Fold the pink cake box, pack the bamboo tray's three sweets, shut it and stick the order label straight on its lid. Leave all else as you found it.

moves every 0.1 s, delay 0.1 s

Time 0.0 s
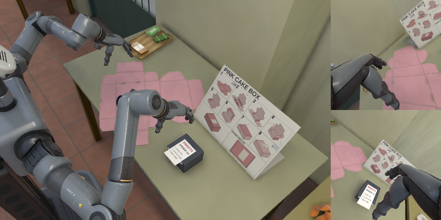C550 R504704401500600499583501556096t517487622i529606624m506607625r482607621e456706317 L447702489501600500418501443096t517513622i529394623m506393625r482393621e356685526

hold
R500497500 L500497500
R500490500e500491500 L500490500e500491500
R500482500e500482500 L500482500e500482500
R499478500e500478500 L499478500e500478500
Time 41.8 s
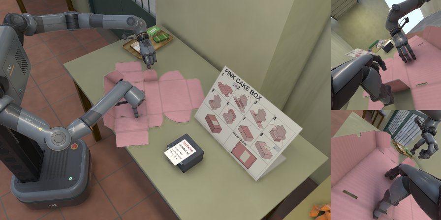C550 R461775479502600502495498600096t516489622i529602625m506603623r482603621e396728399 L476753532514595473459530586029t517485608i527423609m506456575r487460567e376714576

hold
hold
hold
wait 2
L487509514501499501500
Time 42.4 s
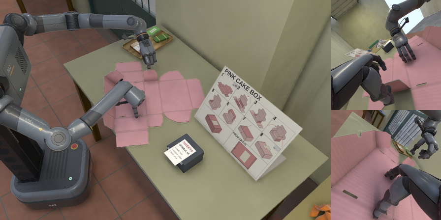C550 R461775479502600502495498600096t516489622i529602625m506603623r482603621e396728399 L476753532514595473460530586029t517485608i527423609m506456575r487460567e376714576

L470514527503499502500
L463516533504498502500
R496523497 L463517533504498503500e461494528
L464517532504498503500
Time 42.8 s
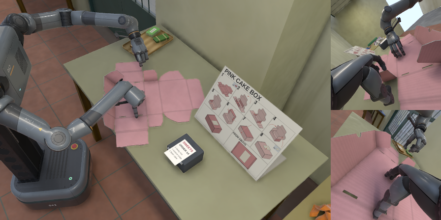C550 R461775479502600502495498600096t516489622i529602625m506603623r482603621e396728399 L462758543513597478457526586029t517485608i527423609m506456575r487460567e364715585

L464516531504499503500
L464516532503499503500
L465517531503498503500
L471523526505500503500
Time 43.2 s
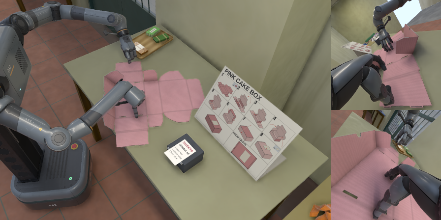C550 R461775479502600502495498600096t516489622i529602625m506603623r482603621e396728399 L445764557510598484454519587029t517485608i527423609m506456575r487460567e348711595

L480529519506503504500
L491530511
L499526503
L502517501
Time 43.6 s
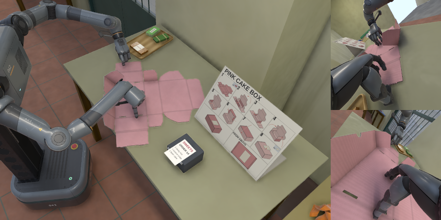C550 R461775479502600502495498600096t516489622i529602625m506603623r482603621e396728399 L437775564507599489455512588029t517485608i527423609m506456575r487460567e340710597

hold
hold
hold
L503503499t499500500
hold
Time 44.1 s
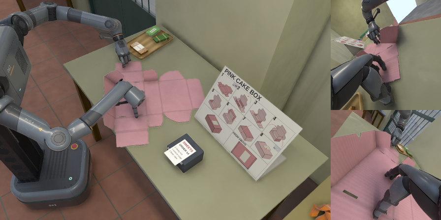C550 R461775479502600502495498600096t516489622i529602625m506603623r482603621e396728399 L437777564506599490455512589028t518484608i527423609m506456575r487460567e341712596

hold
L503503498
L503503495
L504503492
L504503491
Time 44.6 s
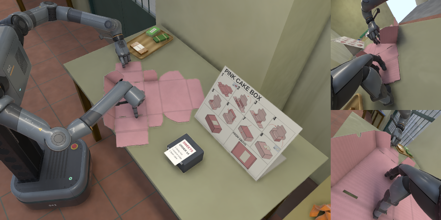C550 R461775479502600502495498600096t516489622i529602625m506603623r482603621e396728399 L437777563506599490455512589028t517484608i527423609m506456575r487460567e341712596

L503503491t501500501
L503503493
hold
hold
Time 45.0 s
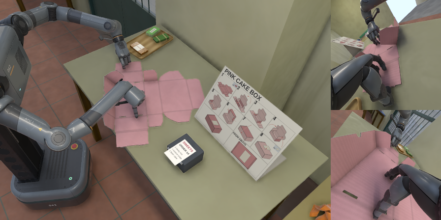C550 R461775479502600502495498600096t516489622i529602625m506603623r482603621e396728399 L437777561507599491455511589030t516486609i527423609m506456575r487460567e341712596

L502504497t502498499
L502502497t503497499
L502493497
L503483495t503497499
L504475492
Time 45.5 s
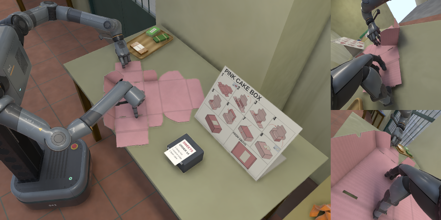C550 R461775479502600502494498600096t516489622i529601625m506603623r482603621e396728399 L437774561506599490455512589030t517486609i527423609m506456575r487460567e341712596

L504471488t502496498
L504470486499500500500
L505470485497500499500t502496498
L505471484494500498500
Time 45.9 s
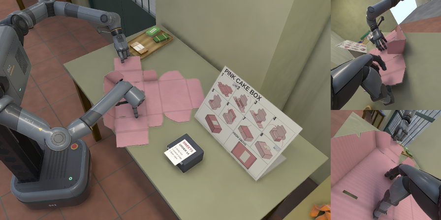C550 R461775479502600502494498600096t516489622i529602625m506603623r482603621e396728399 L437761557507599490455513589028t518484608i527423609m506456575r487460567e340707598

L504472482491500497500e497493502
L504473481489500495500e495495502
L505475480488500494500t500500499
L505477479486499494500t499501500
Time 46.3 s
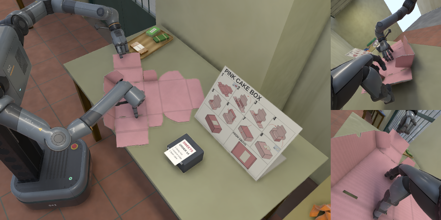C550 R461775479502600502494498600096t516489622i529602625m506603623r482603621e396728399 L438748549514596476457527586026t519482607i527423609m506456575r487460567e339704599

L504479478485500494500
L504482477486500493500t499502501
R497523498 L505485476486500493500
L505488474487500494500
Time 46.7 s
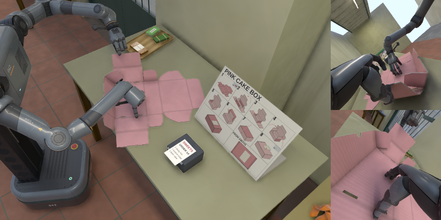C550 R461775479502600502494498600096t516489622i529602625m506603623r482603621e396728399 L439738538524587457461549578027t517483607i527423609m506456575r487460567e336708598

R497523497 L505491476489500496500t500501500e501513496
L502501494497500500500e499501500
L499511514505500503500e496492503
L497515523509500505500e496488504
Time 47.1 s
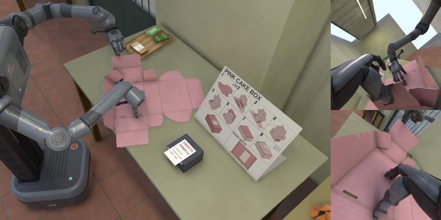C550 R461775479502600502494498600096t516489622i529602625m506603623r482603621e396728399 L439735532527582449463557573028t517484608i527423609m506456575r487460567e336712597

L497515525510500505500e496486504
L498517523511500506500e497485504
L499520521512500507500
L499521521512500507500
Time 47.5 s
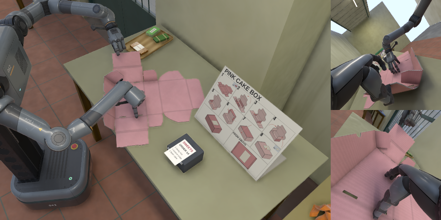C550 R461775479502600502494498600096t516489622i529602625m506603623r482603621e396728399 L436742543520591463459542581028t517484608i527423609m506456575r487460567e334706599

L500520522512500506500
L500518523511500506500
L500515523509500505500
L501509515506500503500
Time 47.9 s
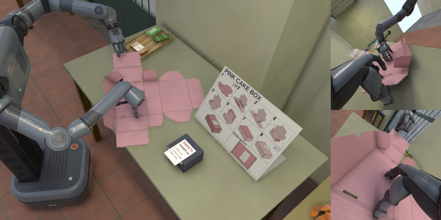C550 R461775479502600502494498600096t516489622i529602625m506603623r482603621e396728399 L435749552513596477456526586028t517485608i527423609m506456575r487460567e335703600

hold
hold
hold
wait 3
L504502501
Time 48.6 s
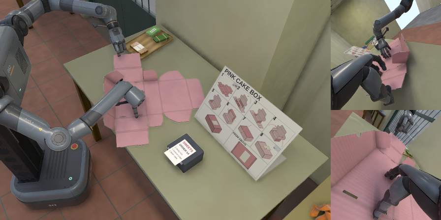C550 R461775479502600502494498600096t516489622i529602625m506603623r482603621e396728399 L434751556511598482456521587028t517485608i527423609m506456575r487460567e335702600

hold
L503502500
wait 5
Lt500500501i500499502m500500501
Lt500504507i500493509m500499511r500501505
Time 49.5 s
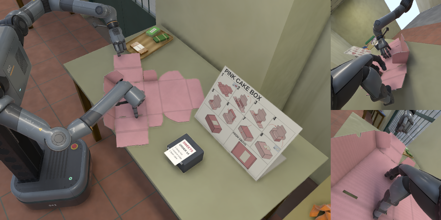C550 R461775479502600502494498600096t516489622i529602625m506603623r482603621e396728399 L435751556511598482456521587028t517485608i527423609m506456575r487460567e336702600

Lt500513514i501482515m500485534r500499524
Lt500524513i502478512m500463545r499473549
Lt500523506i501484505m500443535r496446548
Lm500458515r495437526
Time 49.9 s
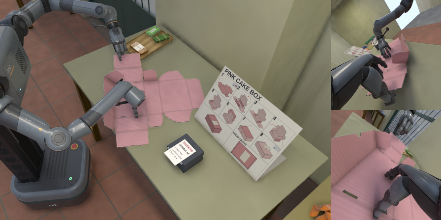C550 R461775479502600502494498600096t516489622i529602625m506603623r482603621e396728399 L435751556511598482456521587071t517503623i528400625m506432618r487448608e336702600

Lt500506499i500496499m500476501r497465506
Lm500488499r498483498
Lr499493498
hold
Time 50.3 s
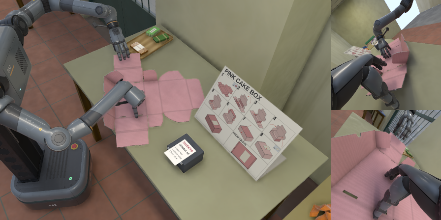C550 R461775479502600502494498600096t516489622i529602625m506603623r482603621e396728399 L435751556511598482456521587096t517513622i529396624m506395625r482397622e336702600

Ri500499500m500493502r501492500 L504502501t500499500i500501500m500501500r500499499
R497508496495502504500t501514504i499491501m500490502r501489500 L518500498504501503500t500498501m500501500r500503500
R498487495493506505500t501528505i499483502m500486502 L539497493510502506500t500497501i500501500m500503500
R500475485495510503500t502541503i498476501m500482501 L541495479511502506500
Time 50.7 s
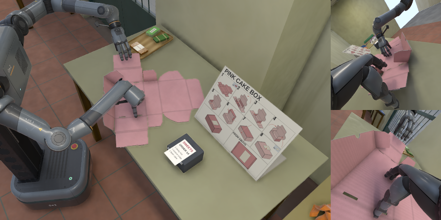C550 R460774479499600499497501600086t516495624i528596626m506599624r483594621e397728398 L439751556508599486456516588096t517512622i528400625m506394625r482396621e339703599

R497473472500512500500t501534499i499481500m500488500r500498500 L527495465509502504500m500502500
R490482459504514499500t500479497i501511498m500499500r500499500 L512497454506502502500e529502487
R489489457506513498500t499472497i501513498m500498500r500494500 L505498453
R495497475503508499500t499481497i501505498m500495500r501489500 L503500473501501500500
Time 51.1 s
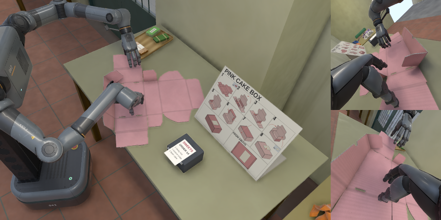C550 R458765465499600501517499599056t517513627i527586626m506586625r483591621e392727386 L450749540501600497458503591094t517510623i528401626m506397625r482397621e357706592

R500501494t500499497i499492499m500495500 L502502493
R501501502t500507499i500495500m500496500
R500500502500499500500t500509500i499495500 L499502503
R499500500t500513500i499492500m500495500
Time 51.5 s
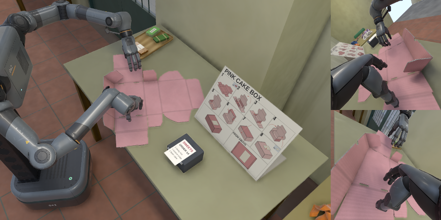C550 R458764461500600503521497598058t517507623i527583625m506580625r484581621e387728380 L451750536501600498459502591094t517510623i528401626m506397625r482397621e360707590

Rt500501500i500499500m500499500 L499499498
Rt500502500i500499500 L500500499
Rt500499500i500502500m500502500
R500499500 L500500500
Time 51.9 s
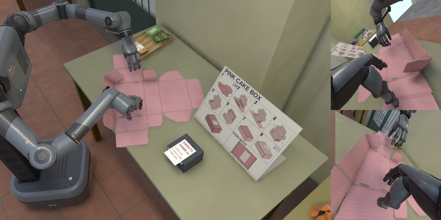C550 R458764461500600503520497598049t517513624i527580625m506579625r484581621e387728380 L451749536501600498459502591094t517510623i528401626m506397625r482397621e360707590

R499490496502502499500m500501500 L499499495
R498482489505505497500 L498499488
R494486473507509497500 L500499472501501500500
R490493457507513497500 L504499456502502500500
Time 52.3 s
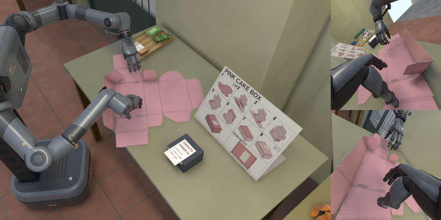C550 R457760459502600507524493597050t517514624i527580625m506580625r484581621e385727377 L451749534501600498459502591094t517510623i528401626m506397625r482397621e360707590

R488497448507515498500 L506500447502502500500
R487499449508515498500 L505502448502502500500
R483506467507515497500 L503518463
R478513488506516497500 L502536481
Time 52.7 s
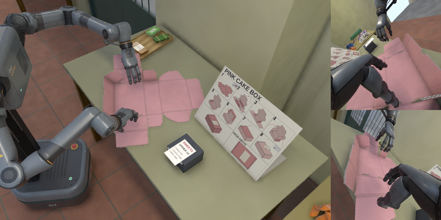C550 R452758437510598518546479586050t517514624i527580625m506580625r484581621e366727362 L453750510501600501462499592094t517510623i528401626m506397625r482397621e371710582

R475516500505516496500 L501543493500500500500e500515493
R474516503505516495500 L500541498e498513495
R473517502506516495500 L499536499e497513496
R474517500506516495500 L500530499
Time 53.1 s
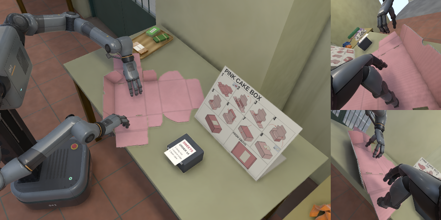C550 R441765437522595523563469571050t517514624i527580625m506580625r484581621e345732358 L453768507500600502462499592094t517510623i528401626m506397625r482397621e372716578

R484510499504510497500 L500518499
R494503500
hold
R502502500 Li501494498
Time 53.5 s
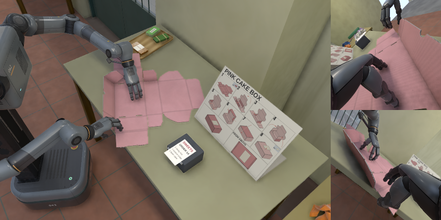C550 R435768437528593524570463561050t517514624i527580625m506580625r484581621e331740362 L453773507501600500462500592094t517510623i528402626m506397624r482397621e372720577

hold
Li501493498
R501501500 Li501494498
Li500497499
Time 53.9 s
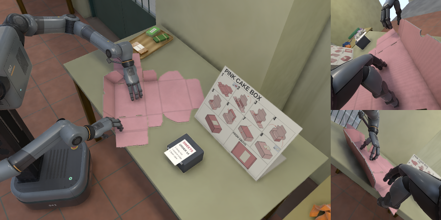C550 R435768437528593524570463561050t517514624i527580625m506580625r484581621e331740362 L453773507502600500462500592096t517509623i529397625m506397624r482397621e371720577

Li500501500
Lm500499501
hold
hold
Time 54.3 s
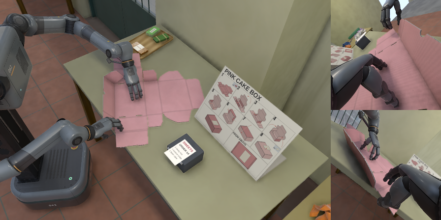C550 R435768437528593524570463561050t517514624i527580625m506580625r484581621e331740362 L453773507502600500462501592094t517509623i528401626m506398624r482397621e371720577

L499506501
L500509501
L500512501m500498501
L499514502i501495498
L499516502i501494498
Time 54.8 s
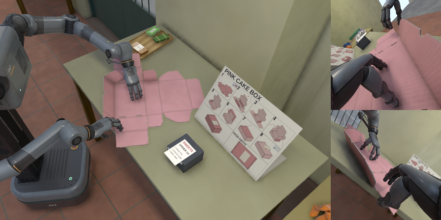C550 R435768437528593524570463561050t517514624i527580625m506580625r484581621e331740362 L454773506503600499462502593094t517510623i528401626m506398624r482397621e371720577

L500518501
R503502500 L500519501i501494498
Lm500497501
Lt500498501i501495498m500496502
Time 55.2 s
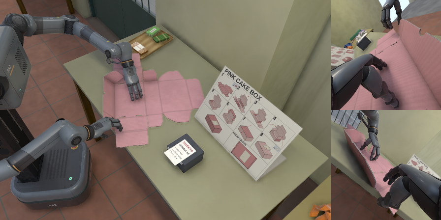C550 R435768437528593524570463561050t517514624i527580625m506580625r484581621e331740362 L454774506504600498462503592096t517511623i529398625m506398624r482397621e371721577

Li500498500
Li500499500m500495502
R503501507 L499519503t500497501i500501500
R502502520 L499521502m500494502
R501502529
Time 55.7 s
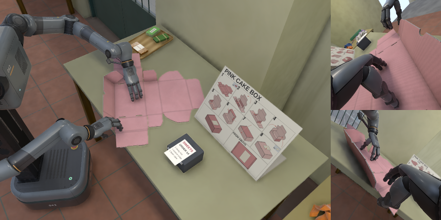C550 R435768438528593524570463561050t517514624i527580625m506580625r484581621e331741363 L454774506504600498462503592096t517511623i529397624m506398624r482397621e371721577

R501502533
R507501526500502500500 Lt500496501
R520499512500506500500 Lm500493501
R529495505500509501500
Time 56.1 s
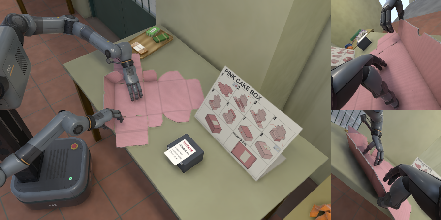C550 R435768450529593524571463560050t517514624i527580625m506580625r484581621e335749372 L454774506504600498462503592096t517510623i529398624m506398625r482397621e371721577

R529492506499510502500 Lt501496501m500493501
R526490511498509503500
R524490517497509505500 Lm500492501
R520492521497509506500
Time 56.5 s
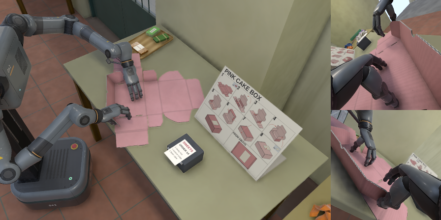C550 R444764453530594519578465552051t517512624i527580625m506580625r484581621e345754381 L454774506504600498462503592096t517510623i529398624m506398625r482397621e371721577

R516495524497509506500 Lt501495501
R511497526497509506500
R506500528497507506500t501502500 Lm500492501
R501504528498504506500t501503500
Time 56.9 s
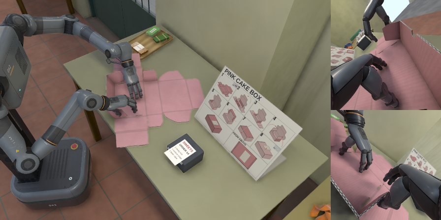C550 R451760463523597510588475540051t516512624i527580625m506580625r484581621e358757394 L454773506504600498462503593096t517510622i529398624m506398625r482397621e371721577

R497508527498502506500 Lm500492501
R493511524498501506500 Lt501495501
R488514521497500507500 Lt501494501m500491501
R486515516497500506500
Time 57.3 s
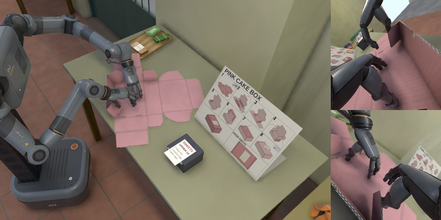C550 R448762475516599506591483537049t517514624i527580625m506580625r484581621e364757403 L454773507504600498462503593096t517510622i529398624m506397625r482397621e371721577

R487515511498500505500
R490513506499500504500 Lt501495501
R497508503t501499500 Lm500492500
R506501499501500500500
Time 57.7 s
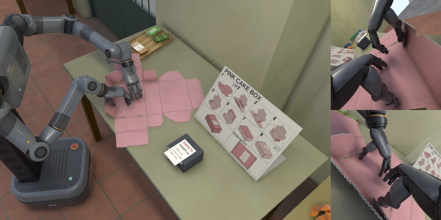C550 R440767480509600502592491538048t517516624i527580625m506580625r484581621e363759406 L453773507504600499462503593095t517509622i529398624m506396625r482397621e371721577

R518494493502500498500t501497500
R524489486502500496500
R524489480502500494500t500497500 Lm500493500
R520491476503499494500
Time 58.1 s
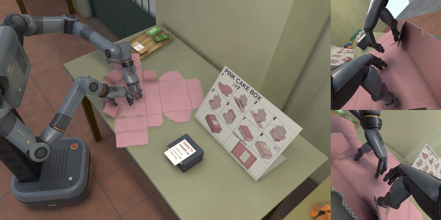C550 R445764478512599504592487537049t517514624i527580625m506580625r484581621e364758405 L453773507504600499462503593095t517509623i529398624m506396625r482397621e371720577

R515494472503499494500t500499500
R510498470503497494500
R505502470503494494500
R503504470502490496500
